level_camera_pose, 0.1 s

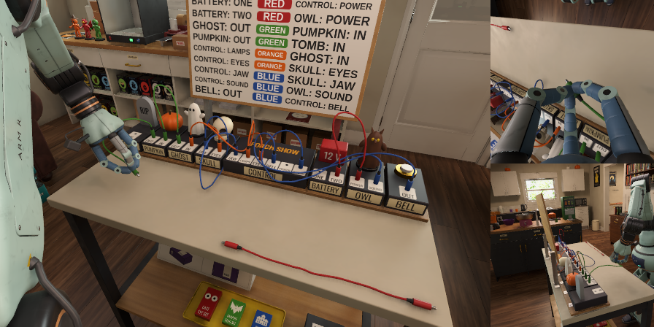R -282 397 569, 44 89 -13, -62 41 67, 1, tips 0 -5 142, 10 2 144, -10 2 143. Base. Camera 491, 0 56 83, 100 0 0
R429599392544589487438541567001t500500500i500500500m500500500 B500500500

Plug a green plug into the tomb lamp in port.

R426595398534594500443521579000t500508495i481493488m519493488
